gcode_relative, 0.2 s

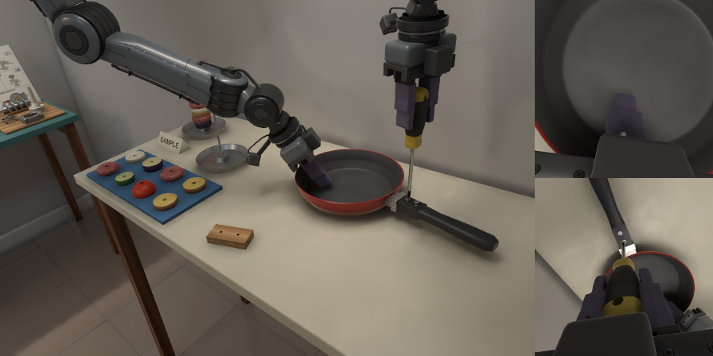R 495 -291 207, 0 0 -100, -99 13 0, 33. L 455 -103 21, 39 -33 -86, -65 -76 0, 0. Base. Camera -15 -672 475, 43 74 -51, 82 -56 -12

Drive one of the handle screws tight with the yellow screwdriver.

T1 G91 G1 X0.0 Y-0.2 Z-2.6 A0.0 B-0.1 C11.1 S23.0
